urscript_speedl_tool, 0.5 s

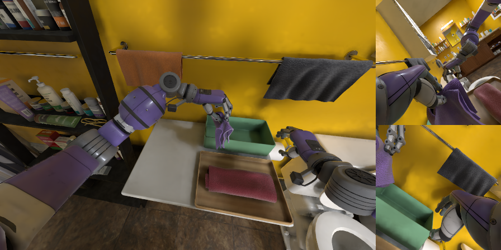R 350 377 283, 8 84 54, 13 -55 83, 44, tips 15 17 124, 24 76 125, 6 77 125, -10 40 66. L 131 303 346, 54 84 -7, -83 55 10, 5, tips 20 -34 125, 24 -54 126, 6 -53 125, -10 -43 56. Base. Head 9 45. Camera 534, 0 70 71, 100 0 0

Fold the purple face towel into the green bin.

speedl(in_tool([0.000, 0.000, 0.000, 0.00, 0.00, 0.00]), a=5) # right
rq_move(138) # right
set_thumb([0.000, 0.000, 0.000]) # right
set_index([0.000, 0.000, 0.000]) # right
set_middle([0.000, 0.000, 0.000]) # right
set_ring([0.000, 0.000, 0.000]) # right
speedl(in_tool([0.000, 0.000, 0.000, 0.00, 0.00, 0.00]), a=5) # left
rq_move(255) # left
set_thumb([0.000, 0.000, 0.000]) # left
set_index([0.000, 0.000, 0.000]) # left
set_middle([0.000, 0.000, 0.000]) # left
set_ring([0.000, 0.000, 0.000]) # left
set_base([0.025, -0.034, 0.000])
set_head([0.00, 0.00])
